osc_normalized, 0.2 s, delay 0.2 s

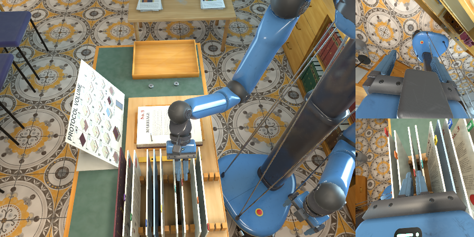R 563 -9 248, 27 58 -77, 91 -43 0, 13. L 269 281 167, 0 0 -100, 0 -100 0, 94. Base. Camera 743 282 1105, -27 -49 -83, -88 48 1

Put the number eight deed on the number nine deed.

[-0.001, -0.002, -0.049, -0.006, -0.001, 0.000, 0.71, 0.000, 0.000, 0.000, 0.000, 0.000, 0.000, -1.00, 0.000, 0.000, 0.000]
